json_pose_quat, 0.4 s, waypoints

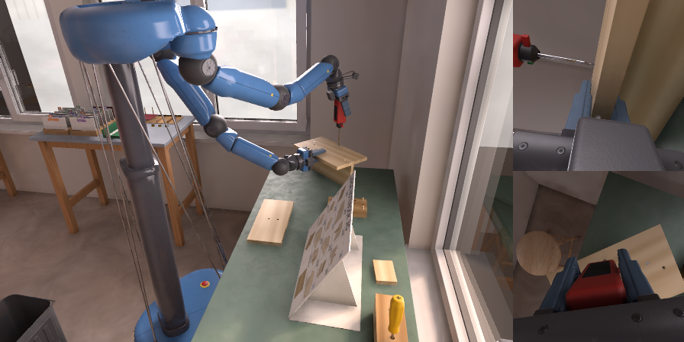R 764 -50 1109, 34 -6 -94, -18 -98 0, 46. L 649 -52 934, 100 8 -2, -2 -1 -100, 19. Base. Camera -265 -1304 1648, 38 81 -46, 89 -45 -6
{"right": {"position": [0.764, -0.050, 1.109], "rotation": [0.013, 0.980, -0.087, 0.176], "gripper": 0.046}, "left": {"position": [0.649, -0.052, 0.934], "rotation": [0.512, -0.527, 0.483, -0.475], "gripper": 0.019}, "base": [0.000, 0.000, 0.000]}

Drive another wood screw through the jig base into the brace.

{"right": {"position": [0.763, -0.049, 1.091], "rotation": [0.018, 0.981, -0.095, 0.171], "gripper": 0.036}, "left": {"position": [0.648, -0.053, 0.935], "rotation": [0.513, -0.526, 0.475, -0.485], "gripper": 0.000}, "base": [0.000, 0.000, 0.001]}
